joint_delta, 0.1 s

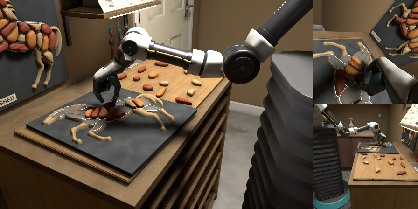R joints 32 -5 72 -1 -67 -5, 619 -182 71, 0 0 -100, 99 10 0, 13, tips 16 27 124, 16 66 125, 7 44 67, -10 41 60, -22 40 54. Torso joints 443. Base. Camera 335 569 471, 14 -87 -47, -99 -15 -1

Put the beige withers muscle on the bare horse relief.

R505499514500481500495t499501500i500498500m500500503r500500502l501500502 B500500500
